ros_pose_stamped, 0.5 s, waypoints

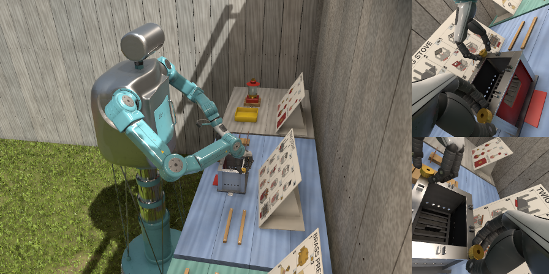R 491 -29 136, 0 -2 -100, 56 83 -2, 23, tips 14 28 124, 24 66 125, 6 66 124. L 378 126 137, -1 0 -100, -88 47 1, 27, tips 15 -25 125, 24 -68 125, 7 -68 126. Base. Camera 613 -1352 1073, -19 85 -50, 98 20 -3
right_pose: {position: {x: 0.4914, y: -0.0288, z: 0.1364}, orientation: {x: 0.291, y: 0.957, z: -0.009, w: 0.001}}
right_gripper: {position: 0.0233}
right_thumb: {thumb_x: 0.0144, thumb_y: 0.0276, thumb_z: 0.1242}
right_index: {index_x: 0.0237, index_y: 0.0658, index_z: 0.1247}
right_middle: {middle_x: 0.0064, middle_y: 0.0659, middle_z: 0.1241}
left_pose: {position: {x: 0.3776, y: 0.1257, z: 0.1375}, orientation: {x: 0.513, y: -0.858, z: -0.002, w: 0.003}}
left_gripper: {position: 0.0272}
left_thumb: {thumb_x: 0.0152, thumb_y: -0.0254, thumb_z: 0.1247}
left_index: {index_x: 0.0237, index_y: -0.0676, index_z: 0.1252}
left_middle: {middle_x: 0.0066, middle_y: -0.0676, middle_z: 0.1255}
base: {forward: 0.0000, left: 0.0000, turn_left: 0.000}

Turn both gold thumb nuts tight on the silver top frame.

right_pose: {position: {x: 0.4924, y: -0.0283, z: 0.1378}, orientation: {x: -0.114, y: 0.993, z: -0.002, w: 0.000}}
right_gripper: {position: 0.0054}
right_thumb: {thumb_x: 0.0155, thumb_y: 0.0382, thumb_z: 0.1213}
right_index: {index_x: 0.0227, index_y: 0.0627, index_z: 0.1241}
right_middle: {middle_x: 0.0064, middle_y: 0.0636, middle_z: 0.1234}
left_pose: {position: {x: 0.3787, y: 0.1266, z: 0.1370}, orientation: {x: 0.817, y: -0.577, z: 0.001, w: 0.000}}
left_gripper: {position: 0.0218}
left_thumb: {thumb_x: 0.0152, thumb_y: -0.0283, thumb_z: 0.1237}
left_index: {index_x: 0.0237, index_y: -0.0679, index_z: 0.1252}
left_middle: {middle_x: 0.0066, middle_y: -0.0656, middle_z: 0.1245}
